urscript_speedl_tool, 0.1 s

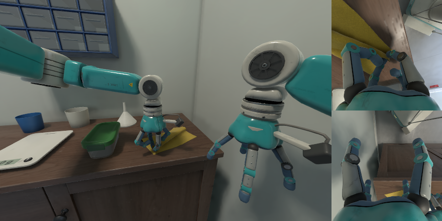R 177 200 199, 0 100 0, -84 0 55, 126, tips 0 -73 123, 72 0 123, 0 72 123, -72 0 123. L -42 247 338, -1 100 0, 52 0 -85, 0, tips 0 7 123, 19 0 91, 0 -5 121, -19 0 91. Camera 1068, 0 31 95, 100 0 0

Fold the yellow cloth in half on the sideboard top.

speedl(in_tool([0.000, 0.000, 0.000, 0.00, 0.00, 0.00]), a=5) # right
rq_move(0) # right
set_thumb([0.000, 0.000, 0.000]) # right
set_index([0.000, 0.000, 0.000]) # right
set_middle([0.000, 0.000, 0.000]) # right
set_ring([0.000, 0.000, 0.000]) # right
speedl(in_tool([0.000, 0.000, 0.000, 0.00, 0.00, 0.00]), a=5) # left
rq_move(254) # left
set_thumb([0.000, 0.108, 0.025]) # left
set_index([0.000, 0.000, 0.000]) # left
set_middle([0.000, -0.042, 0.017]) # left
set_ring([0.000, 0.000, 0.000]) # left
